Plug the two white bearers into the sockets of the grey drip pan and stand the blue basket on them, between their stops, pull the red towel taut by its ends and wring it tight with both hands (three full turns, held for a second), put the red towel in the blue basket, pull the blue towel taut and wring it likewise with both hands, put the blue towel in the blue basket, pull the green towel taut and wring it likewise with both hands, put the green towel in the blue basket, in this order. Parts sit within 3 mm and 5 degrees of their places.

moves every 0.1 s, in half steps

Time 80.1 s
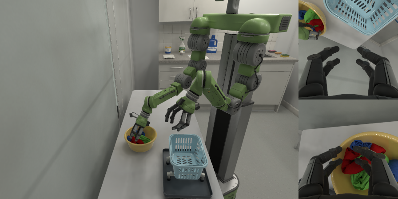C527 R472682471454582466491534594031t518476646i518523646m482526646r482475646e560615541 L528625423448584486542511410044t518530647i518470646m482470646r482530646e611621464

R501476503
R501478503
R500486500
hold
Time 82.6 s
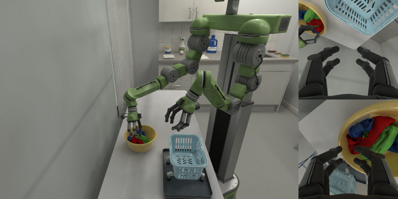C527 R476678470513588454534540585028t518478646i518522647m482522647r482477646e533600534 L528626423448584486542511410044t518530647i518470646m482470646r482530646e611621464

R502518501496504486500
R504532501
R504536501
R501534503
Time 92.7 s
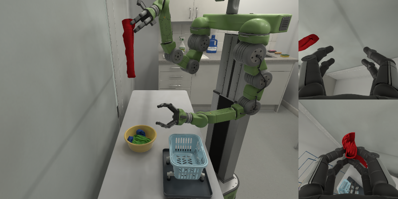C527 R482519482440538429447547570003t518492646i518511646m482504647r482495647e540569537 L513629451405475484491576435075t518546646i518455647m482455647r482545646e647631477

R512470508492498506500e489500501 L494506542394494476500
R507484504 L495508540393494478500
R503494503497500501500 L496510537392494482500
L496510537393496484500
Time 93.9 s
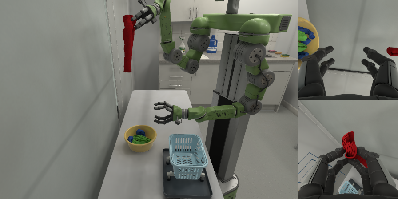C527 R483516483440534428445548569003t518492646i518511646m482504647r482495647e539569538 L509639472401502510498400498075t518546646i518455647m482455647r482545646e648629476

L501520522393506497500
L502520520392508499500
L502520520392510501500
L502520520392512501500
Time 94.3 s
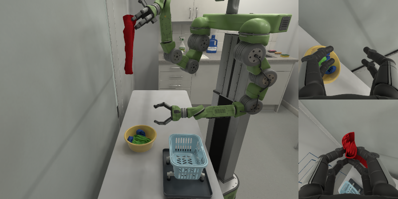C527 R483516483440534428445548569003t518492646i518511646m482504647r482495647e539569538 L509643476401510511499423564075t518546646i518455647m482455647r482545646e648628475

L502518520394514502500
L502516518398514503500
L504516514406514504500
L502512511427512503500
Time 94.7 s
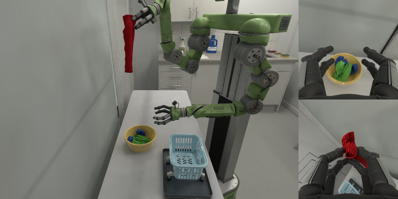C527 R483516483440534428445548569003t518492646i518511646m482504647r482495647e539569538 L509648479402517511510495599075t518546646i518455647m482455647r482545646e647627473

L502508507453508503500e499504497
L502504505477504500500e499502497
hold
L501498503500500500500
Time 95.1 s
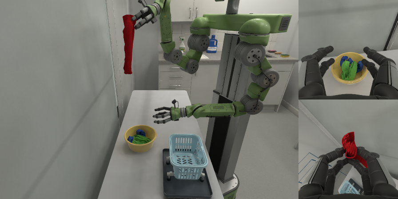C527 R483516483440534428445548569003t518492646i518511646m482504647r482495647e539569538 L509649480402518511513511599075t518546646i518455647m482455647r482545646e647627473

hold
L502498501
hold
hold
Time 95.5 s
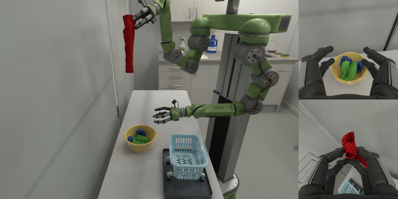C527 R483516483440534428445548569003t518492646i518511646m482504647r482495647e539569538 L509649480402518511513510599075t518546646i518455647m482455647r482545646e647627473

hold
hold
hold
hold
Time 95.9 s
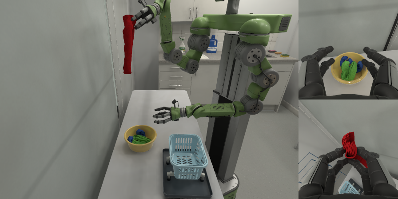C527 R483516483440534428445548569003t518492646i518511646m482504647r482495647e539569538 L509649480402518511513510599075t518546646i518455647m482455647r482545646e647627473

hold
hold
hold
hold
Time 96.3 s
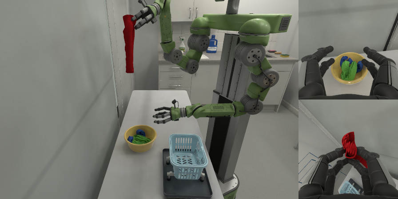C527 R483516483440534428445548569003t518492646i518511646m482504647r482495647e539569538 L509649480402518511513510599075t518546646i518455647m482455647r482545646e647627473

hold
hold
hold
hold
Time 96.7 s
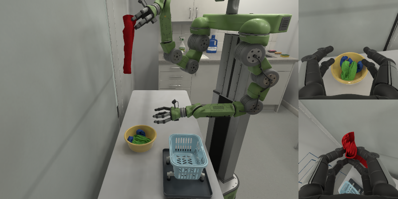C527 R483516483440534428445548569003t518492646i518511646m482504647r482495647e539569538 L509649480402518511513510599075t518546646i518455647m482455647r482545646e647627473

hold
hold
hold
hold
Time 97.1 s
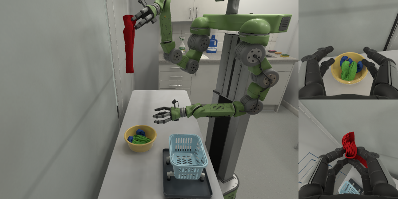C527 R483516483440534428445548569003t518492646i518511646m482504647r482495647e539569538 L509649480402518511513510599075t518546646i518455647m482455647r482545646e647627473

hold
hold
hold
hold
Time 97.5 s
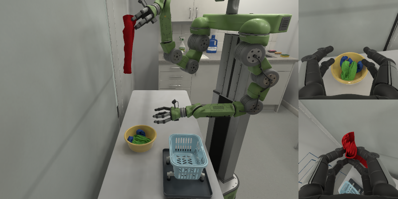C527 R483516483440534428445548569003t518492646i518511646m482504647r482495647e539569538 L509649480402518511513510599075t518546646i518455647m482455647r482545646e647627473

hold
hold
hold
hold
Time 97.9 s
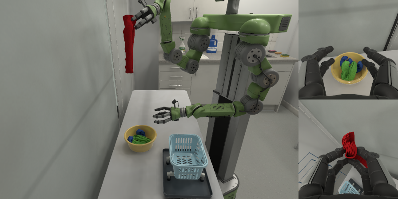C527 R483516483440534428445548569003t518492646i518511646m482504647r482495647e539569538 L509649480402518511513510599075t518546646i518455647m482455647r482545646e647627473

hold
hold
hold
hold
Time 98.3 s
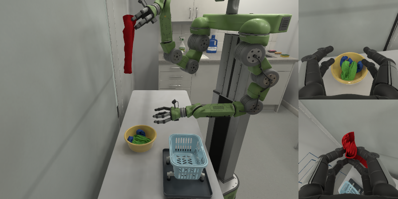C527 R483516483440534428445548569003t518492646i518511646m482504647r482495647e539569538 L509649480402518511513510599075t518546646i518455647m482455647r482545646e647627473

hold
hold
hold
hold
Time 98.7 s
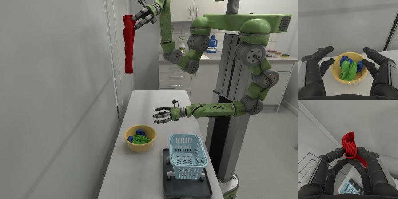C527 R483516483440534428445548569003t518492646i518511646m482504647r482495647e539569538 L509649480402518511513510599075t518546646i518455647m482455647r482545646e647627473

hold
hold
hold
hold
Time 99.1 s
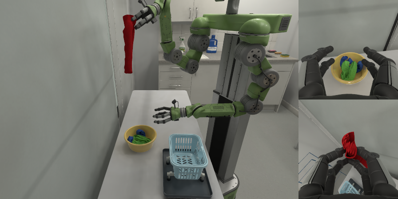C527 R483516483440534428445548569003t518492646i518511646m482504647r482495647e539569538 L509649480402518511513510599075t518546646i518455647m482455647r482545646e647627473

hold
hold
hold
L492490497517498500500t500495500i500505500m500505500r500495500
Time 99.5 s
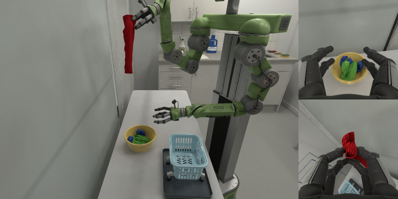C527 R483516483440534428445548569003t518492646i518511646m482504647r482495647e539569538 L509649480402518511512509599075t518546646i518455647m482455647r482545646e647627473

L484478492537496498500
L470462483563494494500t500495500i500505500m500505500r500495500
L459446477585492493500t500499500i500502500m500502500r500498500
L450434472600494492500t500490498i500515498m500515498r500485498
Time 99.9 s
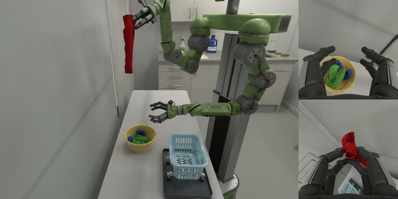C527 R483516483440534428445548569003t518492646i518511646m482504647r482495647e539569538 L503641477402516514508467594065t518541647i518459647m482459647r482541646e641628474

L448424467604498491500t500498500i500502500m500502500r500498500
L447410463604502491500t500491499i500512499m500512499r500488499
R504498501 L447400463600506492500t500503501i500495501m500495501r500505501e422482486
L448390465585512491500
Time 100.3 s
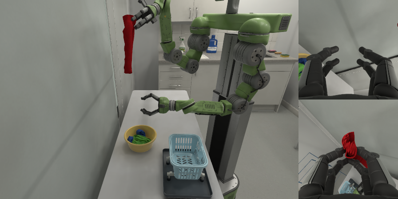C527 R483516483440534428445548569003t518492646i518511646m482504647r482495647e539569538 L490620469404506527504407537052t518535646i518467646m482467646r482533646e626626473

L453384471569518490500
L462384481559520489500
L468378489556522485500
L479376495562526479500
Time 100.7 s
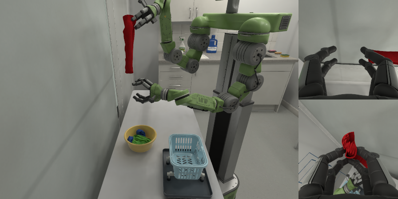C527 R483516483440534428445548569003t518492646i518511646m482504647r482495647e539569538 L481594466410499543497400492060t518538647i518462647m482462647r482538646e609620466

L490374499573530472500
L502374501582534465500
L512376502585538457500
L523380501583542448500
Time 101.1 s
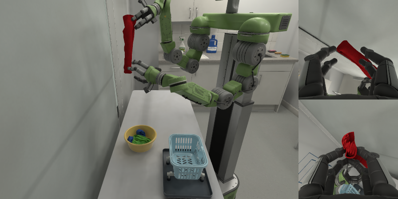C527 R483516483440534428445548569003t518492646i518511646m482504647r482495647e539568538 L482568466422491562462427443060t518538647i518462647m482462647r482538646e595609458

L531386502581544443500
L537394502571544440500
L539406503561542439500
L533426503543534449500
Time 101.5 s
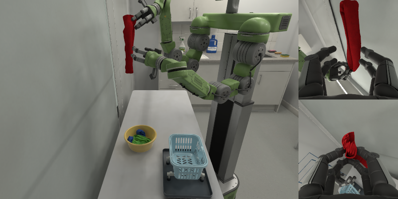C527 R483516483440534428445548569003t518492646i518511646m482504647r482495647e539568538 L490546467440486579423485438060t518538647i518462647m482462647r482538646e586596451

L524450504527522465500
L514474503513510481500
hold
hold
